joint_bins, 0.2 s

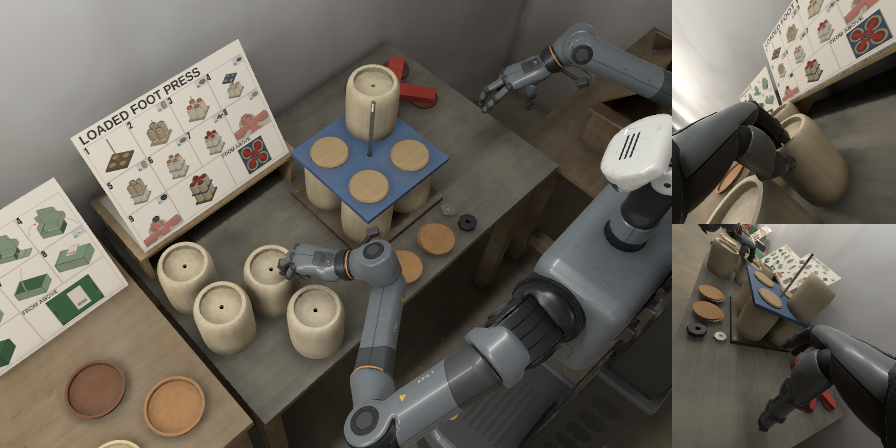R joints -17 76 22 122 106 -61 -34, 468 -342 201, 11 13 -98, 60 78 17, 96, tips 17 -13 122, 29 107 123, 6 107 124, -13 40 66. L joints 17 72 -48 129 -8 -86 102, 535 317 141, 38 26 -89, -73 -50 -46, 12, tips 16 -30 123, 24 -57 125, 6 -58 125, -13 -41 58. Torso joints 573. Base. Camera 0 740 1399, 37 -38 -84, -72 -70 0

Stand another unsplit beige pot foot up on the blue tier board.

127 127 129 128 128 128 128 255 128 128 128 128 128 128 128 128 128 128 128 128 129 131 133 133 134 125 124 0 128 128 128 128 128 128 128 128 128 128 128 128 128 128 128 128
